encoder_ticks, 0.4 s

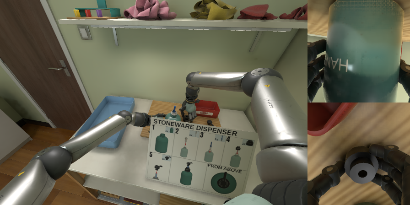R joints 104 46 -128 71 -67 18 -81, 597 -445 37, 0 -1 -100, -96 -28 1, 40, tips 0 -26 144, 23 23 145, 0 32 147, -23 21 145. L joints 66 0 -82 65 -33 14 -36, 548 -306 88, -4 -90 -43, 100 -3 -1, 90, tips 0 59 145, 23 -49 146, 0 -49 147, -23 -48 147. Torso joints 665. Base. Head -20 38. Camera 137 -32 624, 74 -27 -62, -34 -94 0
3234,2577,591,2857,1288,2247,1123,40,0,-26,144,23,23,145,0,32,147,-23,21,145,2801,2053,1113,2786,1675,2202,1642,90,0,59,145,23,-49,146,0,-49,147,-23,-48,147,665,0,0,2048,1820,2478

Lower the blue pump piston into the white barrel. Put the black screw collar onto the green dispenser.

3277,2592,582,2896,1274,2240,1056,24,0,0,134,23,9,141,0,6,139,-23,11,142,2802,2053,1113,2785,1675,2203,1642,73,0,25,143,23,-35,146,0,-35,147,-23,-34,146,665,0,0,2048,1822,2479
